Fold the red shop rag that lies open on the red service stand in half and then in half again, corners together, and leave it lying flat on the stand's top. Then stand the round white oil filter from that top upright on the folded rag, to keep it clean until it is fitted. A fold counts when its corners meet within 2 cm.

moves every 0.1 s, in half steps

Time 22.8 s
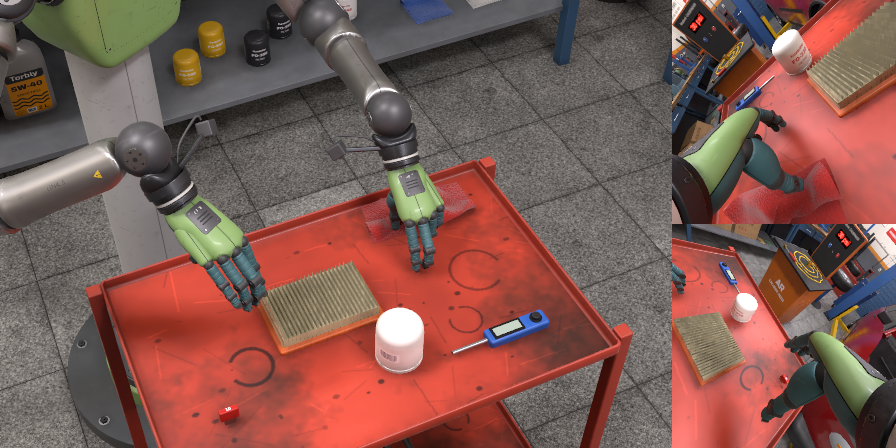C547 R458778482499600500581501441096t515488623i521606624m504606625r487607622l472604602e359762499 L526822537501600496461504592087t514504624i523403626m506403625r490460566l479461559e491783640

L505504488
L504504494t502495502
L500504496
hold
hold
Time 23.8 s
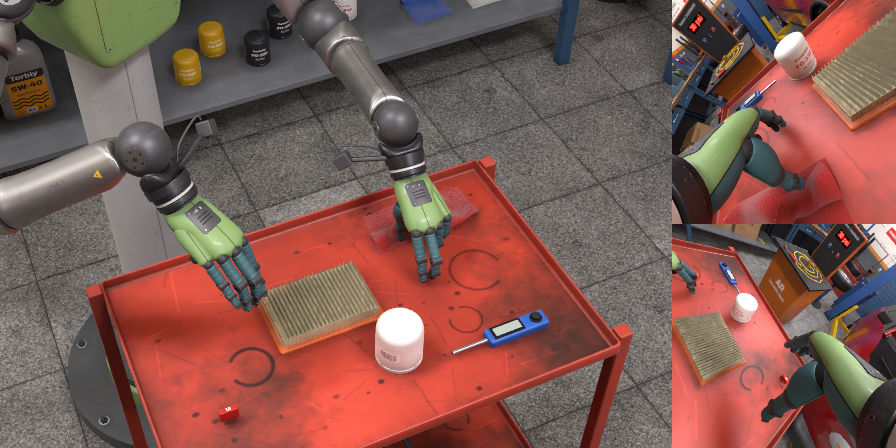C547 R458778482499600500581501441096t515488623i521606624m504606625r487607622l472604602e359762499 L529822531502600496461504592086t515503625i523403626m506403625r490460566l479461559e491779633

L508504475
L507504484
L503500490
L504484496498494498500
L502468500498486500500t500495500i500502500m500504500
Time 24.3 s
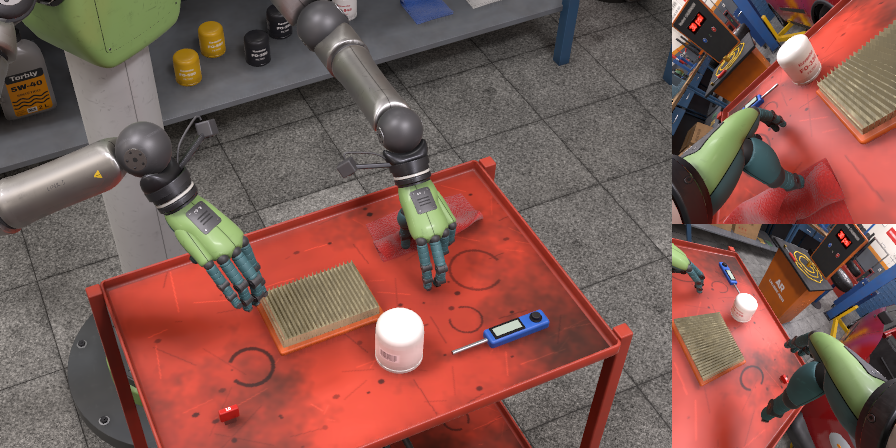C547 R458778482499600500581501441096t515488623i521606624m504606625r487607622l472604602e359762499 L531821526502600496461505592084t516502625i523403626m506403625r490460566l479461559e491777629

L505462510500476502500t499493500i500507500m500509501
L507468518502468502500t499489500i500511500m500513501
L509480521502464502500t499489500i500511500m500512500
L510490525502464502500t500490500i500511500m500512500
L510494527502464502500t500491500i500511500m500512500
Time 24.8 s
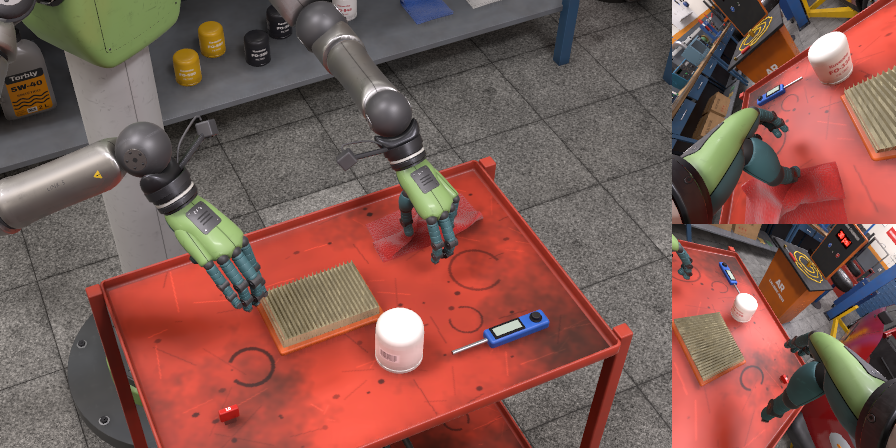C547 R458778482499600500581501441096t515488623i521606624m504606625r487607622l472604602e359762499 L532813531501600497435503576055t515487625i523416626m506418625r490460566l479461559e490779631

L512496527502464504500t500491500i500511500m500512500
L512496527502462504500t500491500i500512500m500513500
L510498527504464502500t500490500i500513500m500513500
L510500531504464502500t500490500i500513500m500511500
L512504533502462504500t500489500i500507500
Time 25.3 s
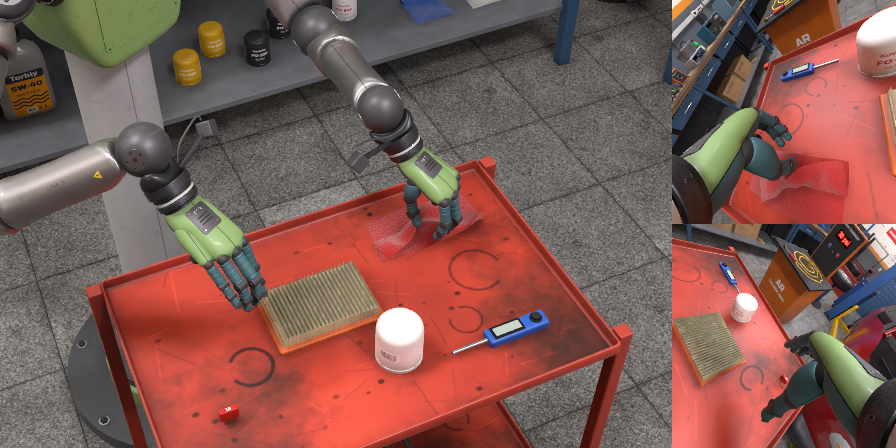C547 R458778482499600500581501441096t515488623i521606624m504606625r487607622l472604602e359762499 L535813539499600499413500549022t515473625i524435626m506438626r490460566l479461559e488781631

L514508535502464504500t500495499i500506499
L514508535502466502500t500495500
L512508529502472502500t500497499i500504499m500502499
L507506520502480502500t501493498i500504499m500504498r500500498l500500498
L505504510t500499499i500499500m500501499r499500500l499500500
